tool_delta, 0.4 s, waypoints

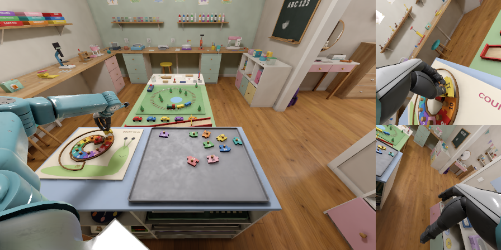R 521 178 -139, 0 100 0, 49 0 87, 96, tips 15 -12 123, 21 106 124, 4 106 125. L -449 461 507, -12 99 -9, 94 8 -34, 3, tips 15 -37 124, 24 -55 126, 6 -54 125. Base. Head 29 41. Camera 530, 0 65 76, 100 0 0

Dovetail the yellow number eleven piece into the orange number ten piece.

L501492512502498496497t501493498i499504499m500503499 B500500500
